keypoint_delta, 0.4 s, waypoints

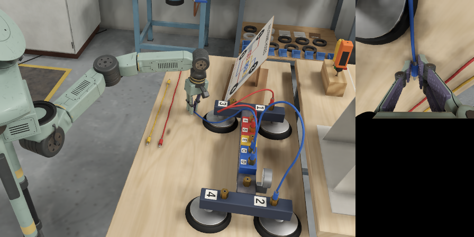R 78 1002 1329, -8 99 6, -88 -5 -47, 14. Base. Camera 1023, 1 62 78, 100 -1 0

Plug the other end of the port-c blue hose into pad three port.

R511364491573486479602498484 B500500500
